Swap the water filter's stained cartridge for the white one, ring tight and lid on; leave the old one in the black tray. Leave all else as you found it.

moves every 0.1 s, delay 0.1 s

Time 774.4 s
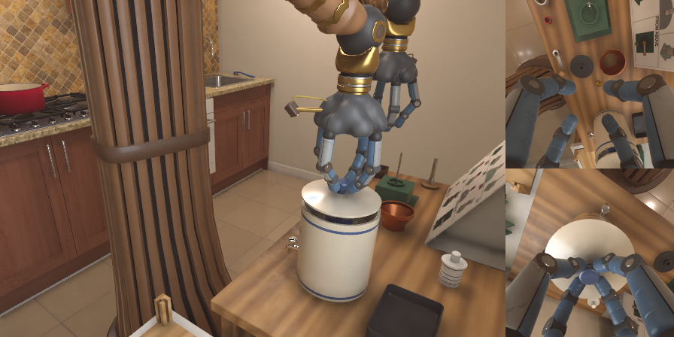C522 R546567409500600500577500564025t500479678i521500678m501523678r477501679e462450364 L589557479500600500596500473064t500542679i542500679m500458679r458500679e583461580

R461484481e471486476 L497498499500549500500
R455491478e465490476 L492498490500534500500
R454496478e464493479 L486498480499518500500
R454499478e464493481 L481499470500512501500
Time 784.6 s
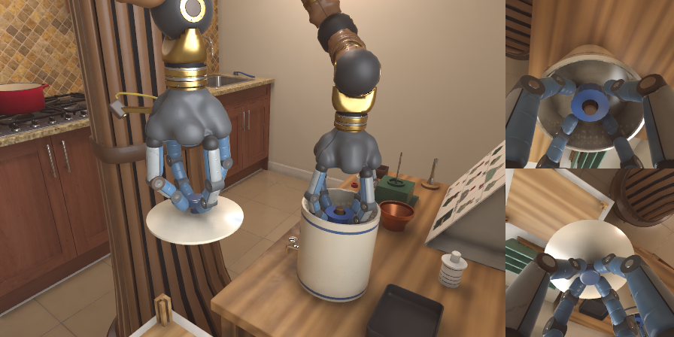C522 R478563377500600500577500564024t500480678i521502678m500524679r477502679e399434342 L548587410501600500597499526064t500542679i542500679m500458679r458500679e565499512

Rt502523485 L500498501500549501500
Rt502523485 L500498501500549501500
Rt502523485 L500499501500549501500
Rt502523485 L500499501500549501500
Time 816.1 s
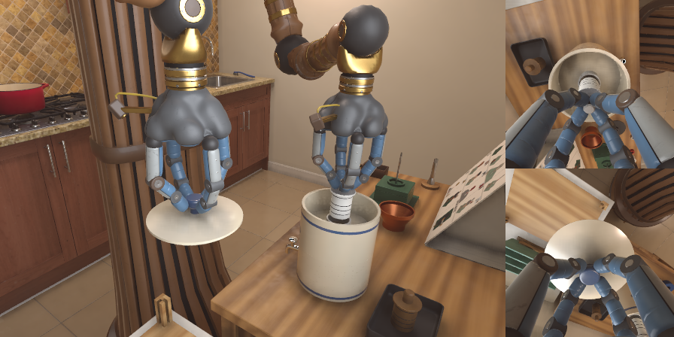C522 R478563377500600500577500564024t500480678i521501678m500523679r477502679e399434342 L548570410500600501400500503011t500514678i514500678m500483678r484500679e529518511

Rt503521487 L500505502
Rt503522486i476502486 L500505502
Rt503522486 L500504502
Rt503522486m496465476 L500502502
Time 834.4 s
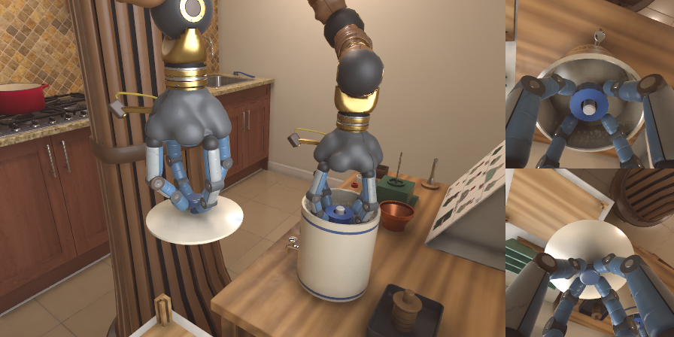C522 R478563377500600500577500564024t500480678i521501678m500523679r477502679e399434342 L548587410499600500438499578064t500541678i542500679m500458679r459500679e560503514

Rt504521487 L499500501500450499500
Rt504521487 L500500501500451499500
Rt504521487 L500499502500451499500e471515497
Rt504521487 L500499502500451499500
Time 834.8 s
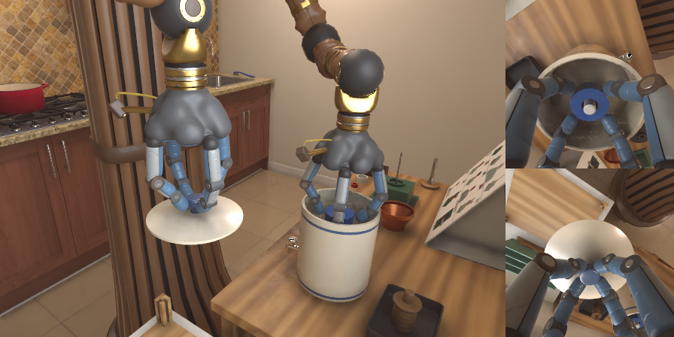C522 R478563377500600500577500564024t500480678i521501678m500523679r477502679e399434342 L548587410499600500402499521063t500541678i542500679m500459679r458500679e549510515

Rt504521487 L499499501500451499500e474512495
Rt504521487 L499500501500451499500
Rt504521487 L500500502500451499500e478508494
Rt504521487 L499501502500451499500t500496501i494500500m500505500r505500500
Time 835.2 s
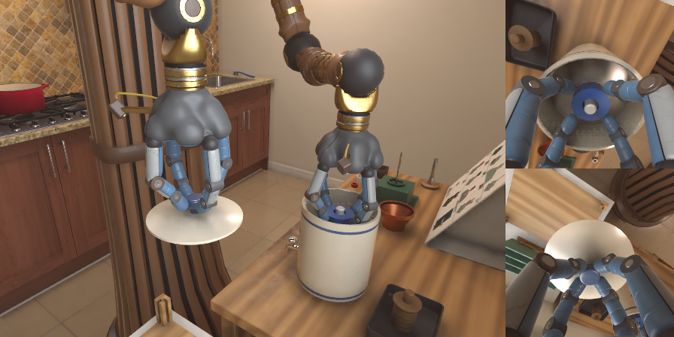C522 R478563377500600500577500564024t500480678i521501678m500523679r477502679e399434342 L548587410499600500415500447063t500541678i542500679m500459679r458500679e536516514

Rt504521487 L500500502500451499500
Rt504521487 L500499502500461499500t500496500i494500500r505500500e490503496
Rt504521487 L500499502500481499500t500500499i499500500m500505500r506500500
Rt504521487 Li499500499m500505500r501500500
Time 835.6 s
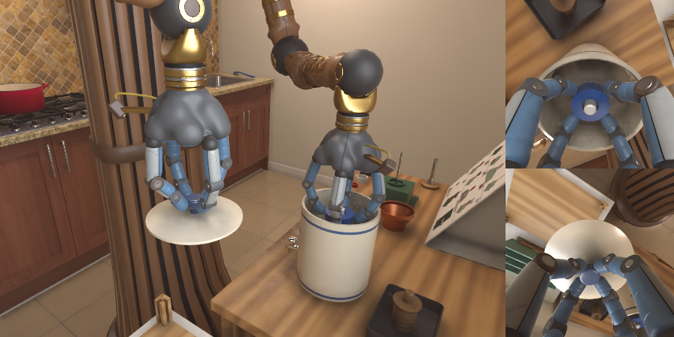C522 R477563377500600500577500564024t500480678i521501678m500523679r477502679e399434342 L548587410500600501463500407057t500539680i538500680m500462679r462500679e527519513

Rt504521487 Lt500494498i492500497m500505498r506500498
Rt504521487 L501499501499500500500t500484495i478500491m500517492r518500492
Rt504521487 Lt500476490i467499484m500528485r531500484
Rt504521487 Lt500474488i464500481m500533482r535500481
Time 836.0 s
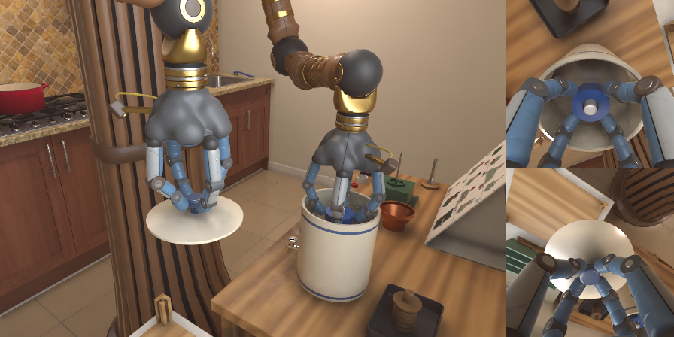C522 R478563377500600500577500564024t500480678i521501678m500523679r477502679e399434342 L548587410500600500465500406054t500538679i536500679m500465679r463500679e527519513

Rt504521487 L500499502500510500500r535501481
Rt504521487 L500499502500530500500i466502481
Rt504521487 L500499502500545500500r535500481e521493501
Rt504521487 L500499502500549500500i466504481
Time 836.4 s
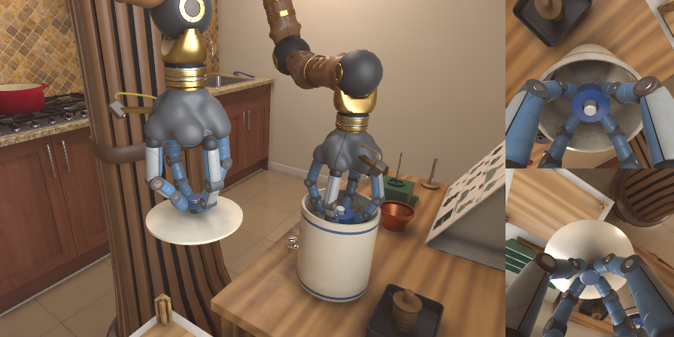C522 R478563377500600500577500564024t500480678i521501678m500523679r477502679e399434342 L548587410500600500430500428053t500537679i535498679m499465678r463501679e531518514

Rt504521487 L500499503500550500500e528489502
Rt504521487 L500499503500550500500
Rt504521487 L500499503500550501500e533486500
Rt504521487 L500498503500550501500
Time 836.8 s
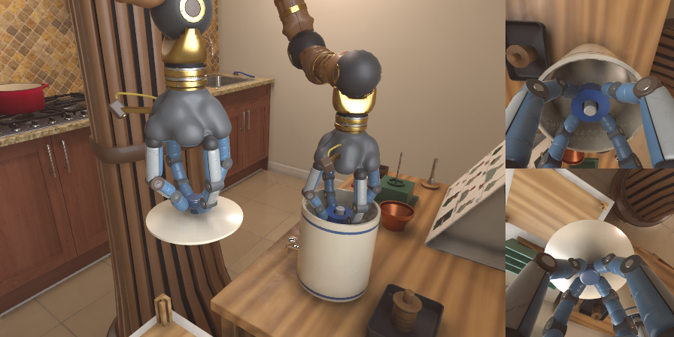C522 R478563377500600500577500564024t500480678i521501678m500523679r477502679e399434342 L548587410500600500400500498053t500537679i536499679m500465678r464500678e542513515

Rt504521487 L500499503500549500500e535481497
Rt504521487 L500499503500549500500
Rt504521487 L500498503501550501500
Rt504521487 L500499503501550501500e533477491
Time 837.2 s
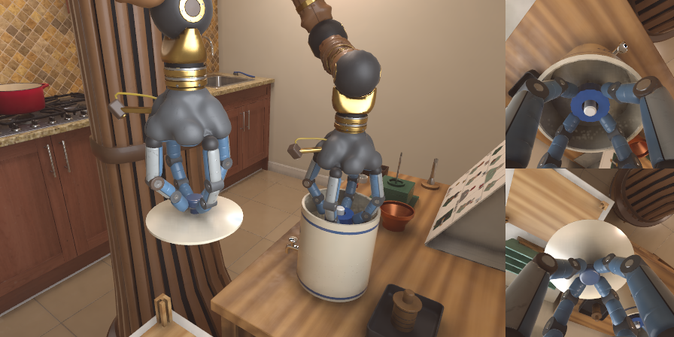C522 R478563377500600500577500564024t500480678i521501678m500523679r477502679e399433342 L548588410500600500421501561053t500537679i536499679m500465678r464500678e553508515

Rt504521487 L501499503500550500500i465505481m500533482r534500482
Rt504521487 L501498503500549500500e530474489
Rt504521487 L501499503500549501500
Rt504521487 L501499503501550501500
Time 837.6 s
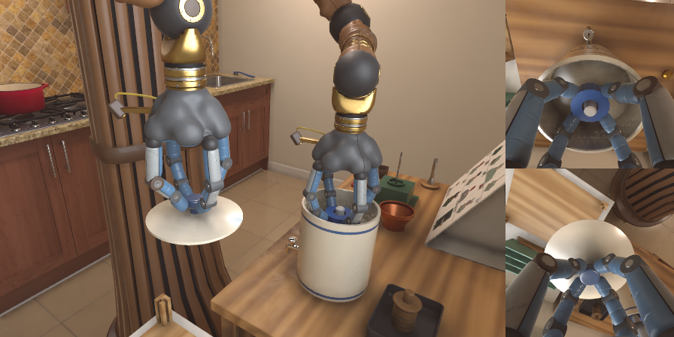C522 R478563377500600500577500564024t500480678i521501678m500523679r477502679e399434342 L548588410500600500486500599053t500537679i536499679m500465678r464499678e567497512

Rt504521487 L501499503501550500500e524473484
Rt504521487 L501499503500550500500
Rt504521487 L501499503500550500500
Rt504521487 L502499503500549500500e518472482
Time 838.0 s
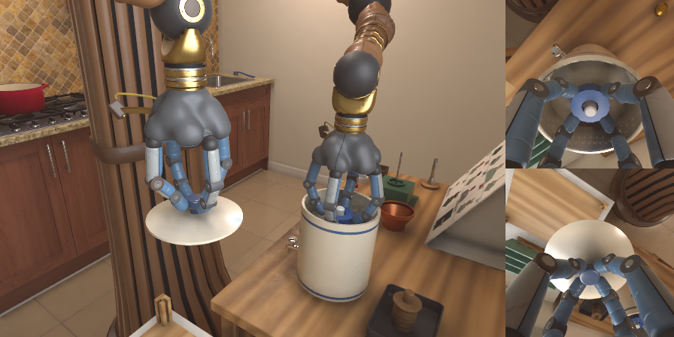C522 R478563377500600500577500564024t500480678i521501678m500523679r477502679e399434342 L548588410500600500560500580053t500536678i536499679m500464678r464499678e577486506

Rt504521487 L502499503500549500500
Rt504521487 L502499503500550500500
Rt504521487 L501499502501550500500
Rt504521487 L502499502501550500500
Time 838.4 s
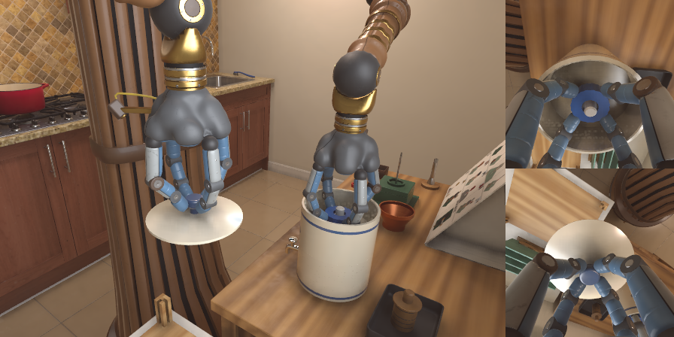C522 R478563377500600500577500564024t500480678i521501678m500523679r477502679e399434342 L548588410500600500599500516053t500536679i535499679m499464678r463499679e584475499

Rt504521487 L502499502500550500500e508475480
Rt504521487 L501499502500549500500m502534481
Rt504521487 L501499502500549500500t500487494i480503491m501520491r520500491
Rt504521487 L501499502500550500500t500499500i498500500m500502500r502500500e503479480
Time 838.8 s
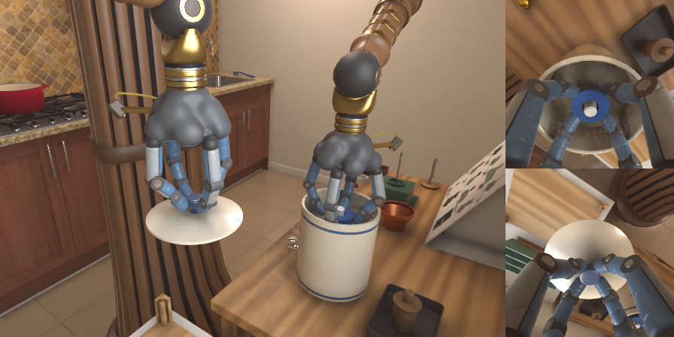C522 R478563377500600500577500564024t500480678i521501678m500523679r477502679e399433342 L548588410500600500582500442053t500537679i535499679m499465678r463500679e588464491

Rt504521487 L501498502500540500500t500501500i501500500m500499500r499500500
Rt504521487 L501497501500520500500t500501500i502500500m501498500r499499500
Rt504521487 L500498501500496500500t500501499i502500499m501498499r500499499
Rt504521487 L500498501500471500500t500501499i503500500m501498500r500499499
